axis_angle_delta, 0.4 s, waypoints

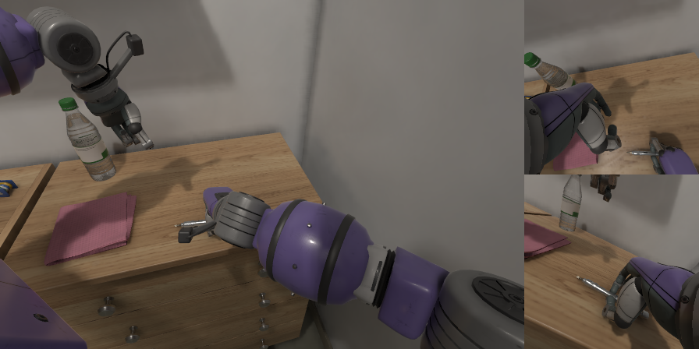R 441 333 -1, 1 30 -95, 69 68 22, 1, tips 20 34 106, 19 55 108, 6 45 63, -10 43 56. L 436 458 157, 2 -48 -88, -42 -80 43, 10, tips 17 -29 106, 18 -65 107, 6 -43 74, -10 -40 66. Camera 179 43 453, 66 39 -64, 51 -86 0

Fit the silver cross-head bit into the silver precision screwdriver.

right position: 0.0 0.0 -0.1; rotation: -0.26 -0.65 0.71 0.9; gripper: 0.2; thumb: 0.0 -0.1 0.0; index: 0.0 0.1 0.0; middle: 0.0 0.0 0.0; ring: 0.0 0.0 0.0
left position: 0.0 -0.1 0.0; rotation: -0.58 -0.39 -0.72 0.7; gripper: 1.0; thumb: 0.0 0.0 0.0; index: 0.0 0.0 0.0; middle: 0.0 0.0 0.0; ring: 0.0 0.1 -0.1
